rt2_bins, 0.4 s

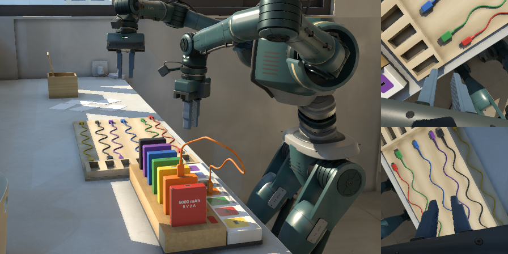R 525 -103 208, 9 30 -95, 97 -25 1, 22. L 387 138 107, 4 -3 -100, -73 -68 -1, 23. Base. Camera 726 1399 431, -25 -94 -25, -97 26 1

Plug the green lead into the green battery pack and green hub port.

0 104 76 92 60 139 142 209 140 115 116 185 161 80 202 128 128 128
